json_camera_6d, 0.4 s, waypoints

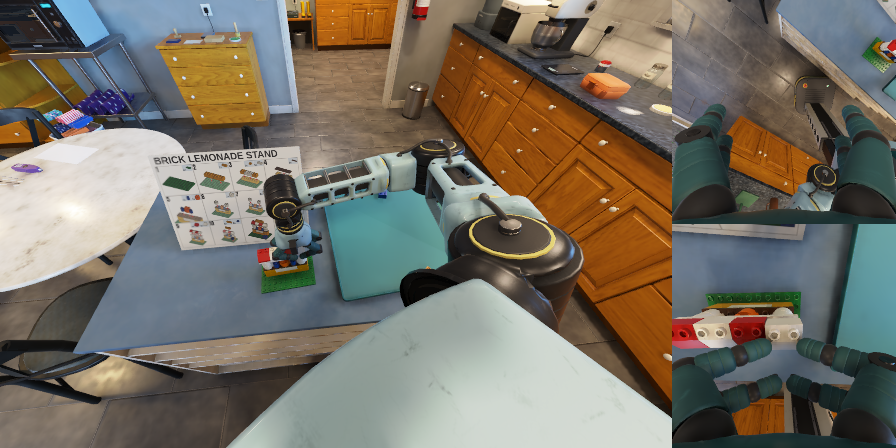R -99 82 605, 2 60 80, 98 -15 9, 20, tips 19 -18 109, 19 18 109, -19 10 105, -19 -10 105. L -465 113 13, 0 61 79, 75 -52 40, 112, tips 19 66 131, 19 -66 131, -19 -66 131, -19 66 131. Base. Head -41 52. Camera 645, 0 -61 -79
{"right": {"position": [-0.099, 0.082, 0.605], "rotation": [-0.172, -0.785, 0.595, 0.985, -0.147, 0.091], "gripper": 0.020, "thumb": [0.019, -0.018, 0.109], "index": [0.019, 0.018, 0.109], "middle": [-0.019, 0.010, 0.105], "ring": [-0.019, -0.010, 0.105]}, "left": {"position": [-0.465, 0.113, 0.013], "rotation": [-0.661, -0.595, 0.458, 0.750, -0.524, 0.403], "gripper": 0.112, "thumb": [0.019, 0.066, 0.131], "index": [0.019, -0.066, 0.131], "middle": [-0.019, -0.066, 0.131], "ring": [-0.019, 0.066, 0.131]}, "base": [0.000, 0.000, 0.000], "head": [-0.722, 0.915]}

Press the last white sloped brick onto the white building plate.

{"right": {"position": [-0.099, 0.084, 0.607], "rotation": [-0.173, -0.785, 0.595, 0.985, -0.147, 0.091], "gripper": 0.005, "thumb": [0.019, -0.011, 0.105], "index": [0.021, 0.008, 0.102], "middle": [-0.019, 0.009, 0.105], "ring": [-0.019, -0.010, 0.104]}, "left": {"position": [-0.465, 0.113, 0.013], "rotation": [-0.661, -0.594, 0.458, 0.750, -0.524, 0.402], "gripper": 0.112, "thumb": [0.019, 0.066, 0.131], "index": [0.019, -0.066, 0.131], "middle": [-0.019, -0.066, 0.131], "ring": [-0.019, 0.066, 0.131]}, "base": [0.000, 0.000, 0.000], "head": [-0.719, 0.915]}
